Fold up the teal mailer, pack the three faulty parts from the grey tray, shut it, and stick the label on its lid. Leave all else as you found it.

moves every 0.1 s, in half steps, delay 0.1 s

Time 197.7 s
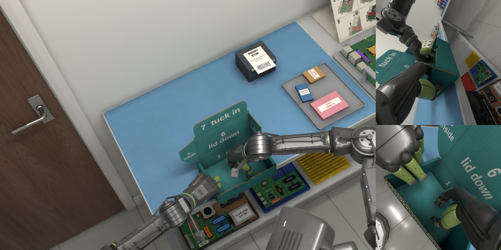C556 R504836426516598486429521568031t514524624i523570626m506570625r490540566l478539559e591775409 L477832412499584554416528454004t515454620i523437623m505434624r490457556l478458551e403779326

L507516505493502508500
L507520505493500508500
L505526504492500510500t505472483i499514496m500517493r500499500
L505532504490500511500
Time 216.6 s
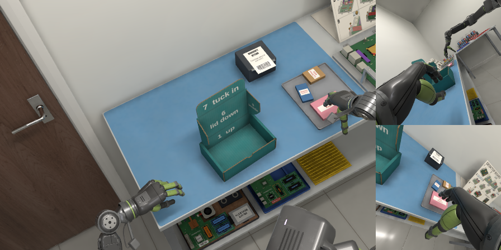C556 R583811456500600501469499595096t515488623i521606624m504606626r488604622l472597606e647771381 L452812396557574535437567461029t515475624i524431626m507431625r490460566l479461559e415825307

Lt500524502i498474501m499479503r499498529l502504516
Lt500531499i497472499m498469501r497465553l498486541
Lt500526496i498477496r496441548l493452544
Lt500515497m498483498r499443524l490436525
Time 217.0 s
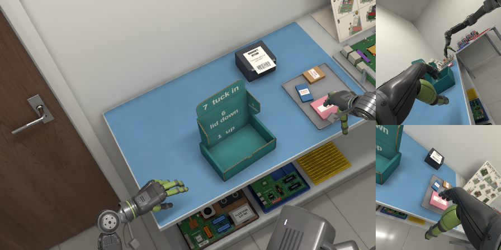C556 R583811456500600501469499595096t515488623i521606624m504606626r488607622l472601604e647771381 L452812396557574535437567461074t515497626i522406627m506411628r489456598l480464580e415825307

Lm499492498r500464503l495455504
Lr501484498l499478494
Ll501491495
Lr500497499 B502495503
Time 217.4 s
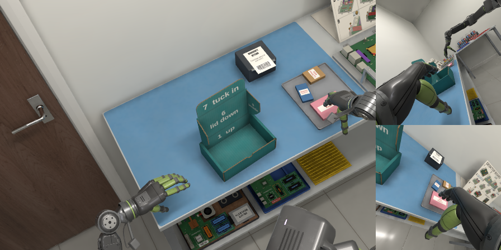C556 R583811456500600501469499595096t515488623i521606624m504606626r488607622l472601604e647771381 L452812396557574535437567461096t515512623i522394624m504394626r487396622l472402606e415825307

B508484511
B515471521
R510504508 B521460529
B525453534
